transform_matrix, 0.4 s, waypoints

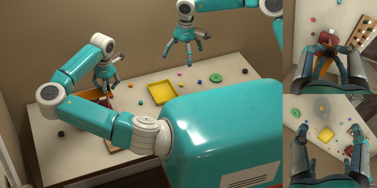R 419 12 305, 0 0 -100, 0 100 0, 126, tips 0 -73 123, 72 0 123, 0 72 123, -72 0 123. L 448 312 174, 0 -1 -100, -31 -95 1, 32, tips 0 23 123, 23 0 123, 0 -23 123, -23 0 123. Base. Camera -634 479 1230, 68 -19 -71, -28 -96 0
right matrix: -1.000 0.000 -0.002 0.419 0.000 1.000 0.000 0.012 0.002 0.000 -1.000 0.305; gripper: 0.126; thumb: 0.000 -0.073 0.123; index: 0.072 0.000 0.123; middle: 0.000 0.072 0.123; ring: -0.072 0.000 0.123
left matrix: 0.950 -0.312 0.000 0.448 -0.312 -0.950 -0.005 0.312 0.002 0.005 -1.000 0.174; gripper: 0.032; thumb: 0.000 0.023 0.123; index: 0.023 0.000 0.123; middle: 0.000 -0.023 0.123; ring: -0.023 0.000 0.123
base: 0.000 0.000 0.000

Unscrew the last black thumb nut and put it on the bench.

right matrix: -1.000 0.000 -0.001 0.419 0.000 1.000 0.000 0.012 0.001 0.000 -1.000 0.305
left matrix: 0.298 -0.954 -0.005 0.449 -0.954 -0.298 -0.003 0.312 0.001 0.006 -1.000 0.174; gripper: 0.028; thumb: 0.000 0.019 0.123; index: 0.020 0.000 0.123; middle: 0.000 -0.020 0.123; ring: -0.019 0.000 0.123
